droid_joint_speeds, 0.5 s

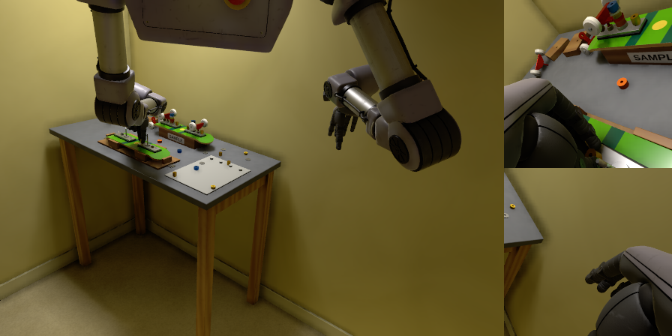R joints -36 30 139 9 -65 24, 307 -330 1006, 0 0 -100, 100 0 0, 96, tips 15 -12 123, 26 105 124, 5 106 125, -16 106 122, -40 102 103. L joints 9 6 73 -13 -50 33, 526 363 847, 0 0 -100, -90 -44 0, 8, tips 15 -35 125, 21 -57 126, 5 -58 126, -11 -40 66, -27 -37 59. Torso joints 764. Base. Camera -693 -130 1348, 90 4 -43, 9 -99 8

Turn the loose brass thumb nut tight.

[0.00, 0.01, 0.00, 0.00, 0.00, 0.00, 0.00, 0.000, 0.000, 0.000, 0.000, 0.000, 0.000, 0.000, 0.000, 0.000, 0.000, 0.000, 0.000, 0.000, 0.000, 0.000, 0.20, 0.42, -0.12, 1.86, -0.34, -2.60, 1.00, 0.003, -0.042, -0.015, -0.001, 0.016, -0.008, 0.000, 0.009, -0.007, 0.000, 0.000, -0.006, 0.001, 0.000, -0.006, 0.000, 0.000, 0.000, 0.000]
